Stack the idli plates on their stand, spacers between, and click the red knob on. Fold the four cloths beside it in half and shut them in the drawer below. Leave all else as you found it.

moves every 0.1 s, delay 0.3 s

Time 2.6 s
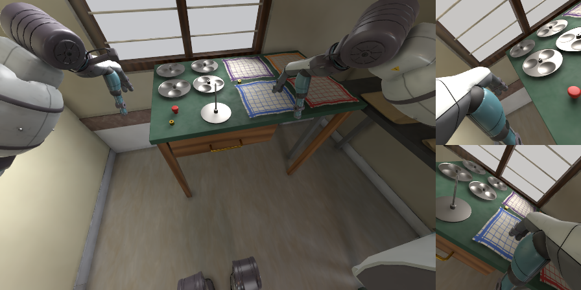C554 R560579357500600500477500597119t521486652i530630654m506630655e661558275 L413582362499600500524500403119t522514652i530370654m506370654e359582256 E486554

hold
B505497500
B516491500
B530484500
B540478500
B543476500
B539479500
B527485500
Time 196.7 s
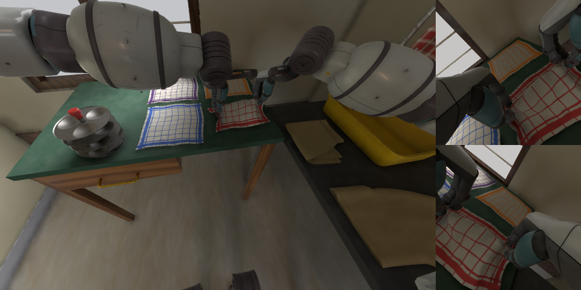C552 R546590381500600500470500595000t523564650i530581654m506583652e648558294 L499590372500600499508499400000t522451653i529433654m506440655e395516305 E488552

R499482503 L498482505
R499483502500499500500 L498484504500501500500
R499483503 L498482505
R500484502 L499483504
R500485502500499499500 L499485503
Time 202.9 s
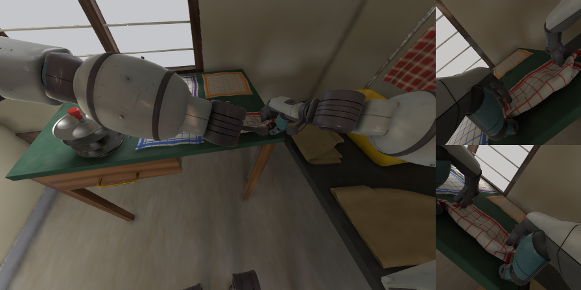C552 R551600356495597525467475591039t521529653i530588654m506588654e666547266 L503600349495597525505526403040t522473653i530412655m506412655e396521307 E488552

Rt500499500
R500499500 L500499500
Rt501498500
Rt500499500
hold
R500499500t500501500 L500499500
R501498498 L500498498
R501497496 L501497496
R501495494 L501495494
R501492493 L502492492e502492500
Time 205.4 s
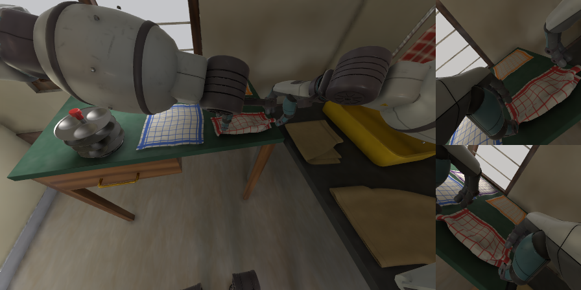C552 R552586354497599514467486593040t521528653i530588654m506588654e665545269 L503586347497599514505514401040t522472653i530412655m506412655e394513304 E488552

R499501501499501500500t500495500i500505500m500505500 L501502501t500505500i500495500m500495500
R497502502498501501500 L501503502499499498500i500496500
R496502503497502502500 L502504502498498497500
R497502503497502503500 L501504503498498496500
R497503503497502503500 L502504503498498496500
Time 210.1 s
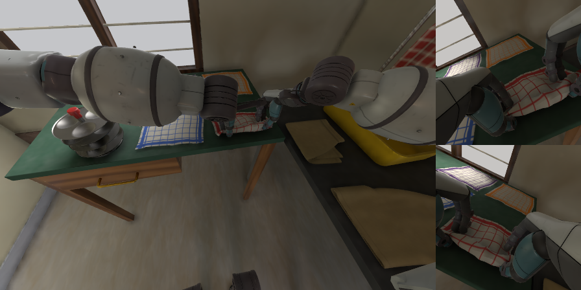C552 R544597358483598497480500598023t522535653i530579655m506577654e660554277 L508601350517599504520501402020t521464653i530423655m506425655e391528305 E488552

Rt499504500i500495500m500495500 Lt500495500i500506500m500506500
Rt500504500i500495500m500495500 Lt500495500i500506500m500506499
Rt500504500i500495500m500495500 Lt500495500i500506500m500506499
Rt500504500i500494500m500495500 Lt500495500i500507499
Rt500504500i500494500m500494500 Lt500494500
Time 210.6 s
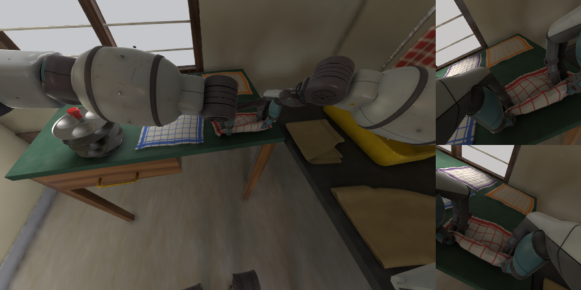C552 R544597358483598497480500598009t521541653i530571655m506569655e660554277 L508601350517599504520501402003t522456653i530431655m506434655e391528305 E488552

Rt500505500i500494499 Lt500492499
Rt500506500 Lt500490497i499508497m500503499
Rt500505498i500495498m500497498 Lt501482493i499513495m501506497
Rt501514496i499489496m501494497 Lt502475490i498519493m501508496
Rt502522492i499485494m501492496
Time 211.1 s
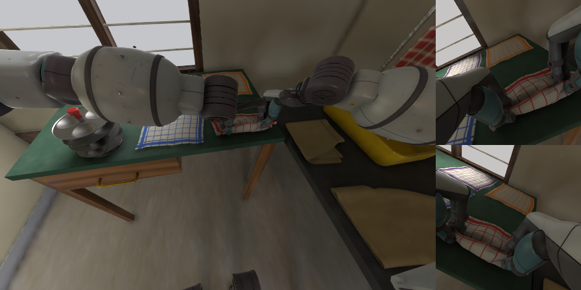C552 R544597358483598497480500598000t521544654i530564655m506563656e660554277 L508601350517599504520501402000t521453655i530435656m506439655e391528305 E488552

Rt502525491i499483493m501491495 Lt503475491
hold
hold
hold
hold
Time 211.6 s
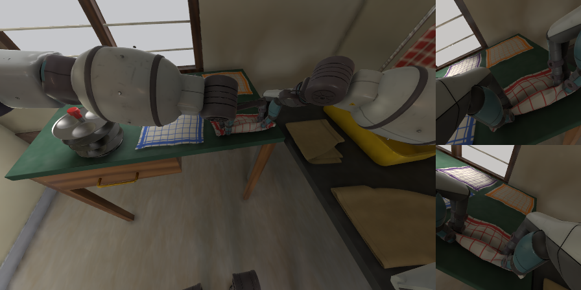C552 R544597358483598497480500598000t522545654i530563655m506561655e660554277 L508601350517599504520501402000t520452654i526436655m506439655e392528305 E488552

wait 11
R499497502 L499497502
R499494504 L499494503
R499490506e497497505 L499489505
R499487508e496497507 L499485507
R498485509e495499509 L498482509
R498484510 L498482509
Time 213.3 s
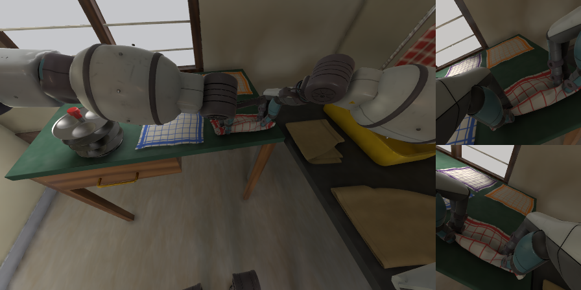C552 R544596359483598497480500598000t522545654i531563655m506560654e659554278 L507599351517599504520500402000t519453654i526437655m506439655e391527305 E488552

R498483511 L498480510
R498483511 L498481510
R498484511 L498481511e499488498
R498484512 L498482511e499488498
R498484513 L497482512e499490498
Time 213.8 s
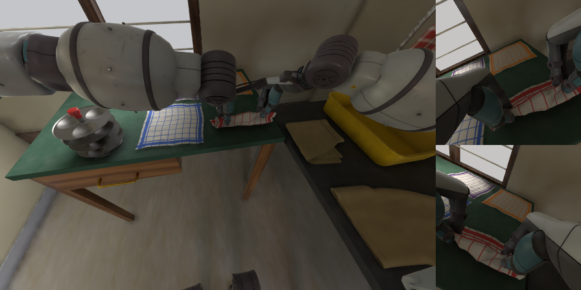C552 R543588364483598497480500598000t522545654i531563655m506560654e657554282 L506591355517599504520500402000t519453654i526437655m506439655e391523304 E488552

R497485514 L497484512e501492499
R497486514 L497484514e501491499
R498486515 L497484515
R497486514 L497485515
R497487515 L497486515
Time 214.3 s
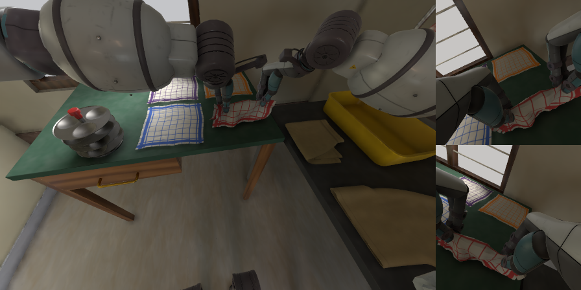C552 R542579370483598497480500598000t522545654i531563655m506560654e653554289 L505581362517599504520500402000t519453654i526437655m506439655e390517303 E488552

R497487515 L497486516
R497488515 L497485516
R498488513 L497487514e501491499
R498490511 L497490511e500494499
R499493508 L498493508e501497500
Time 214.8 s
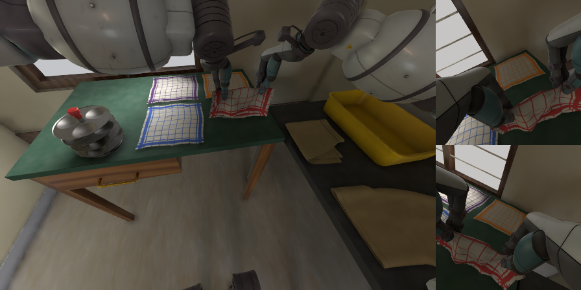C552 R540572378483598497480500598000t522545654i531563655m506560654e648555295 L504573370517599504520500402000t519453654i526437655m506439655e391514303 E488552

R498496505 L499496505
L499497503
R500500501
hold
hold
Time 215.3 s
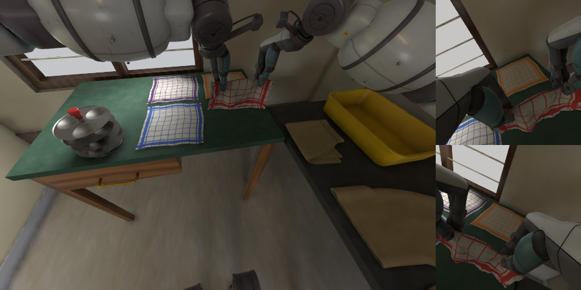C552 R539567383483598497480500598000t522545654i531563655m506560654e644554300 L502568375517599504520500402000t519453654i526437655m506439655e392512303 E488552

hold
hold
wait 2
R500500502502500500500 L499501503502500500500
R499501506504500501500 L499502506504500501500
R498503510507500502500 L498503510507500502500
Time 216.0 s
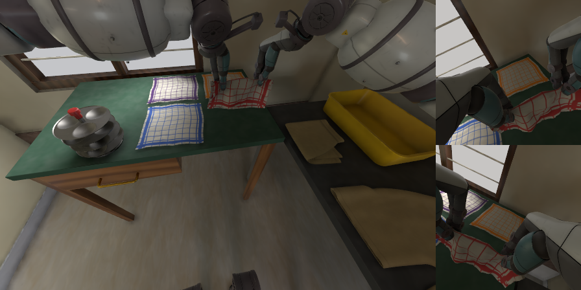C552 R539567384483598497480500598000t522545654i531563655m506560654e644554300 L502568376517599504520500402000t519453654i526437655m506439655e392512303 E488552

R497505513510500502500 L498504513510500502500
R497506516513501502500 L497505516513500502500
R497506517514501503500 L496506517514500502500e499504500
R496506517514500503500m500493497 L496507518514500503500
R497506517513500503500 L497506517514500503500
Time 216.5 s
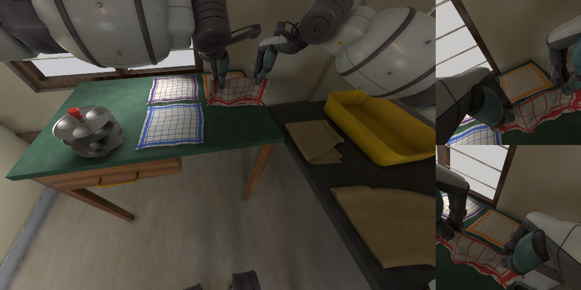C552 R538569389481598509480487597000t522545654i531563655m506560654e645556298 L501569381514598516520513403000t519453654i526437655m506439655e392513303 E488552

R497506516512500503500 L497505515512500502500
R498505513511500503500 L497505513510500501500
R498504509508500502500 L498504510508500501500
R499503506505500501500 L499502506505500501500
L500500503503500501500
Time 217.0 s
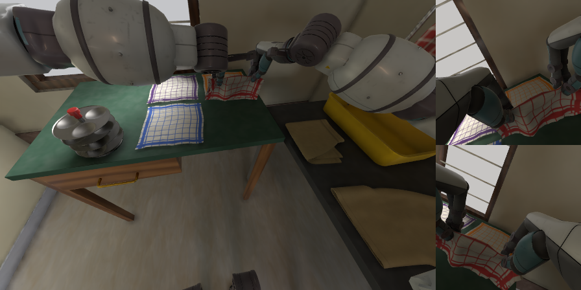C552 R536571399476592531482464592000t522545654i531563655m505559654e646561295 L499572391510592538519536409000t519453654i526437655m506439655e392516304 E488552

hold
R500500500
hold
hold
R500502498501500500500 L500502498
R501503495 L501504495e498499499
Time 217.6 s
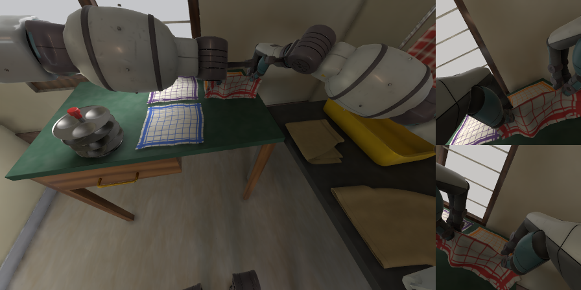C552 R536572401475589537482458589000t522545654i531563655m505559654e647563294 L499573394508589544518543411000t519453654i526437655m506439655e392519304 E488552

R502505492 L501506491e498500499
R503507489501500500500 L502507489501500500500e500502500
R503510486 L503510487
R503510486501500501500 L503511486501500500500
R503510486 L503511485
R503511485501500500500 L502510485501500501500
